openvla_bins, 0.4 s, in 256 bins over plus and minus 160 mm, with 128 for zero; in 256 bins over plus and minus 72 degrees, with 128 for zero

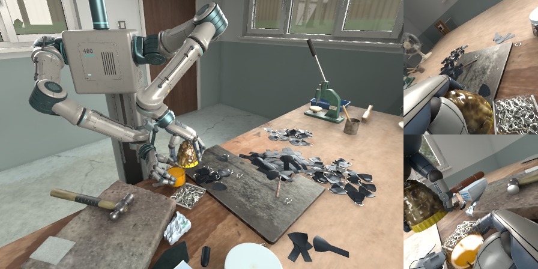R -93 142 833, 89 45 0, -21 41 -89, 61, tips 16 9 123, 23 86 123, 6 85 123, -8 28 65, -17 31 57. L -50 79 771, 1 91 42, -100 2 -1, 63, tips 15 -12 122, 21 -90 123, 3 -90 123, -13 -83 120, -28 -84 106. Camera 527, -1 -90 -44

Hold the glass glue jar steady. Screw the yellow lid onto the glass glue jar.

128 128 128 128 128 128 127 128 128 128 128 128 128 128 128 128 128 128 128 128 128 128 96 133 148 128 123 126 134 128 128 128 128 128 128 128 128 128 128 128 128 128 128 128
